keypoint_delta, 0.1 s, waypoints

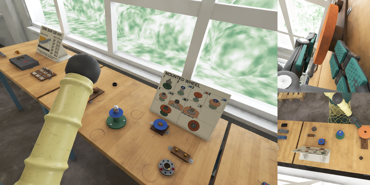R -397 704 691, -4 0 100, 0 100 0, 38. Base. Camera 760, 3 61 79, 100 -5 0

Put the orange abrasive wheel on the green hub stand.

R500499520500502500500502500 B500500500
